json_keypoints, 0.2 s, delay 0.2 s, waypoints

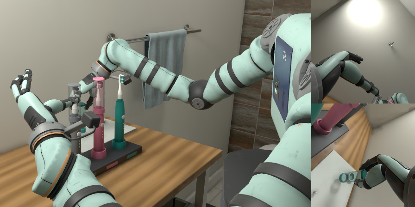R 609 -325 112, 26 -20 -95, 61 79 0, 24, tips 13 20 104, 18 57 105, 3 57 105. L 508 91 293, 4 -98 17, -89 -11 -44, 81, tips 13 10 103, 18 -89 104, 3 -89 105. Camera 212 715 482, 15 -94 -30, -98 -17 5
{"right": {"points": [577.7, -301.2, 225.2, 595.0, -342.4, 111.7, 622.1, -307.5, 111.7], "thumb": [12.6, 20.1, 104.1], "index": [18.3, 56.6, 105.3], "middle": [3.5, 57.1, 104.8]}, "left": {"points": [503.3, 209.1, 272.1, 463.1, 85.4, 270.7, 553.0, 96.6, 314.5], "thumb": [12.7, 10.2, 103.3], "index": [17.8, -89.0, 104.3], "middle": [3.4, -89.5, 105.3]}}

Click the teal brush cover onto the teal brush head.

{"right": {"points": [563.2, -294.1, 265.5, 584.9, -329.6, 151.9, 602.9, -306.2, 151.9], "thumb": [13.7, 30.6, 102.1], "index": [17.5, 50.0, 103.9], "middle": [3.6, 54.7, 104.1]}, "left": {"points": [503.1, 209.3, 272.2, 463.0, 85.5, 270.7, 552.8, 96.8, 314.6]}}
